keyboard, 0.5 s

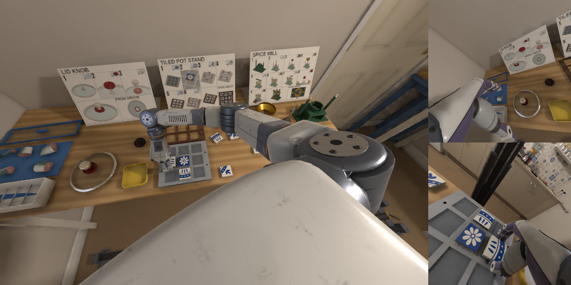R -212 617 290, 0 100 0, 17 0 -99, 47, tips 15 15 124, 24 77 126, 7 77 126, -10 43 56, -22 42 51. L -496 213 159, 0 100 0, 57 0 -82, 96, tips 15 12 123, 21 -106 124, 4 -106 125, -13 -107 122, -28 -104 102. Base. Head -35 57. Camera 661, 0 84 54, 100 0 0

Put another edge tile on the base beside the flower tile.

R> f9 x15 thumb 1 0 1
